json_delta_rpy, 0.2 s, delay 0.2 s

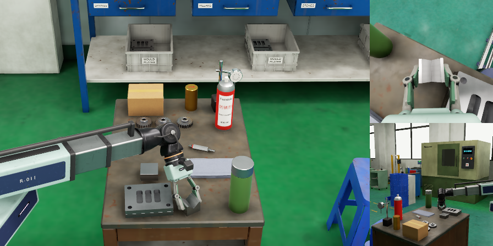R 577 390 28, 47 -42 -78, -67 -75 0, 50. Base. Camera 912 -866 1263, -22 78 -58, 96 28 1

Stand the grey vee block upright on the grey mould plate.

{"arm": {"position": {"x": -22.0, "y": 11.5, "z": 23.2}, "rotation": {"roll": 0.0, "pitch": -0.1, "yaw": 6.5}, "grip": 0.41}}
